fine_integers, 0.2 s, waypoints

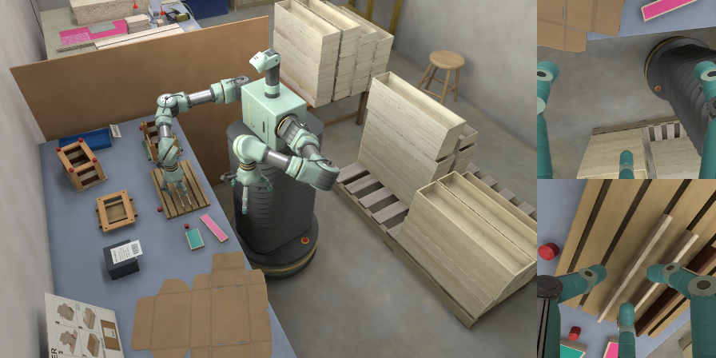R 525 -59 62, 0 0 -100, -98 18 0, 49, tips 0 -32 147, 28 16 146, -28 17 146. L 382 355 319, 0 0 -100, 24 -97 0, 142, tips 0 82 147, 71 -41 147, -71 -41 147. Base. Camera 911 1228 1444, -40 -57 -72, -82 58 0
52522,-5922,6151,20141,-24071,-31,4876,0,-3221,14676,2817,1618,14644,-2790,1656,14638,38190,35486,31898,31149,3846,-55,14210,0,8200,14657,7108,-4104,14653,-7110,-4103,14653,0,0,0

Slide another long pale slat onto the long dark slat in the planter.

52489,-5865,5616,20138,-24067,-27,4861,0,-3296,14619,2841,1618,14659,-2785,1643,14644,38194,35463,31907,31150,3844,-55,14210,0,8201,14657,7109,-4105,14653,-7110,-4103,14653,6,3,4
